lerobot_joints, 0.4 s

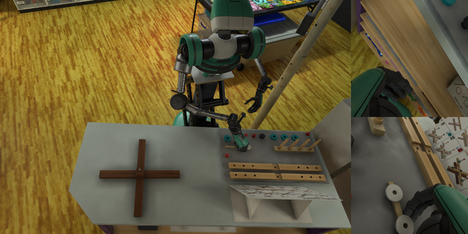R joints 40 22 -55 93 28 -65 25, 509 3 864, -1 0 -100, 87 49 -1, 29, tips 15 24 125, 23 69 125, 6 67 126, -10 40 66, -22 39 60. L joints -55 26 22 134 67 -53 62, 238 215 860, 12 -90 -41, -58 -40 71, 56, tips 15 -11 124, 21 -82 125, 4 -83 125, -12 -82 121, -28 -85 109. Torso joints 323. Base. Camera 1022 -663 2077, -55 23 -80, 29 95 8
{"right_j1.pos": 40.5, "right_j2.pos": 21.6, "right_j3.pos": -54.9, "right_j4.pos": 92.9, "right_j5.pos": 27.6, "right_j6.pos": -64.8, "right_j7.pos": 25.1, "right_grip.pos": 30, "right_thumb_x.pos": 14.9, "right_thumb_y.pos": 23.8, "right_thumb_z.pos": 124.5, "right_index_x.pos": 23.4, "right_index_y.pos": 69.1, "right_index_z.pos": 125.4, "right_middle_x.pos": 6.4, "right_middle_y.pos": 67.0, "right_middle_z.pos": 125.8, "right_ring_x.pos": -10.0, "right_ring_y.pos": 40.4, "right_ring_z.pos": 65.9, "right_little_x.pos": -21.7, "right_little_y.pos": 39.4, "right_little_z.pos": 59.6, "left_j1.pos": -54.7, "left_j2.pos": 25.9, "left_j3.pos": 21.6, "left_j4.pos": 134.3, "left_j5.pos": 66.7, "left_j6.pos": -53.3, "left_j7.pos": 61.6, "left_grip.pos": 59, "left_thumb_x.pos": 15.4, "left_thumb_y.pos": -11.3, "left_thumb_z.pos": 124.2, "left_index_x.pos": 20.8, "left_index_y.pos": -82.4, "left_index_z.pos": 125.0, "left_middle_x.pos": 4.4, "left_middle_y.pos": -82.7, "left_middle_z.pos": 125.0, "left_ring_x.pos": -12.3, "left_ring_y.pos": -82.4, "left_ring_z.pos": 121.3, "left_little_x.pos": -27.6, "left_little_y.pos": -85.1, "left_little_z.pos": 109.3, "t1.pos": 323.0, "forward.pos": 0.0, "left.pos": 0.0, "turn_left.pos": 0.0}

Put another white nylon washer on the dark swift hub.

{"right_j1.pos": 40.6, "right_j2.pos": 21.6, "right_j3.pos": -54.9, "right_j4.pos": 93.3, "right_j5.pos": 27.8, "right_j6.pos": -65.3, "right_j7.pos": 25.3, "right_grip.pos": 12, "right_thumb_x.pos": 15.7, "right_thumb_y.pos": 37.6, "right_thumb_z.pos": 120.6, "right_index_x.pos": 22.4, "right_index_y.pos": 61.7, "right_index_z.pos": 123.2, "right_middle_x.pos": 6.4, "right_middle_y.pos": 60.6, "right_middle_z.pos": 122.3, "right_ring_x.pos": -10.0, "right_ring_y.pos": 40.4, "right_ring_z.pos": 62.9, "right_little_x.pos": -20.7, "right_little_y.pos": 39.4, "right_little_z.pos": 56.6, "left_j1.pos": -54.7, "left_j2.pos": 25.9, "left_j3.pos": 21.7, "left_j4.pos": 134.3, "left_j5.pos": 66.7, "left_j6.pos": -53.3, "left_j7.pos": 61.5, "left_grip.pos": 58, "left_thumb_x.pos": 15.4, "left_thumb_y.pos": -11.6, "left_thumb_z.pos": 124.2, "left_index_x.pos": 20.9, "left_index_y.pos": -82.9, "left_index_z.pos": 124.9, "left_middle_x.pos": 4.4, "left_middle_y.pos": -82.5, "left_middle_z.pos": 124.9, "left_ring_x.pos": -12.2, "left_ring_y.pos": -82.5, "left_ring_z.pos": 121.2, "left_little_x.pos": -27.6, "left_little_y.pos": -85.0, "left_little_z.pos": 109.3, "t1.pos": 322.9, "forward.pos": 0.0, "left.pos": 0.0, "turn_left.pos": 0.0}
